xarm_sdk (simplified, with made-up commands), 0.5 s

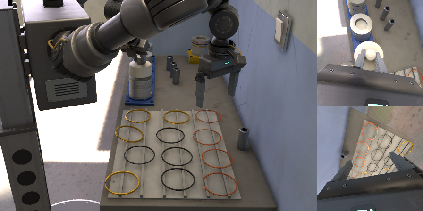R 419 -402 271, 0 0 -100, -97 -26 0, 110. L 387 174 175, 38 42 -82, 74 -67 0, 28. Base. Camera -39 -1139 700, 32 82 -47, 93 -36 2
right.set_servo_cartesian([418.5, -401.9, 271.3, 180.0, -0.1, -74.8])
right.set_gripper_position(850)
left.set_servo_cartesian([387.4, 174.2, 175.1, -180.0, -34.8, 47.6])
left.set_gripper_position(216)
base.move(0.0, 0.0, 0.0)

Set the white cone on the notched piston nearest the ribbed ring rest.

right.set_servo_cartesian([418.0, -402.4, 271.1, 180.0, -0.1, -74.8])
left.set_servo_cartesian([387.4, 173.0, 161.9, -179.9, -35.0, 47.5])
left.set_gripper_position(114)
